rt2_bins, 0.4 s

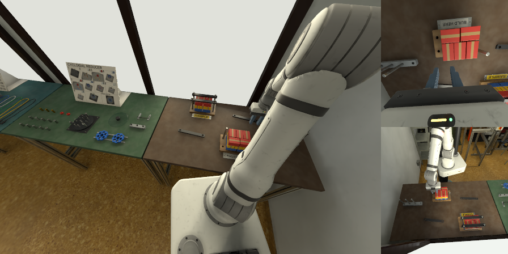R 415 -253 196, 0 1 -100, 26 96 1, 28. Base. Camera -2 144 741, 61 -5 -79, -9 -100 0

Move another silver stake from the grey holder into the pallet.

0 116 41 121 128 128 128 191 128 128 128
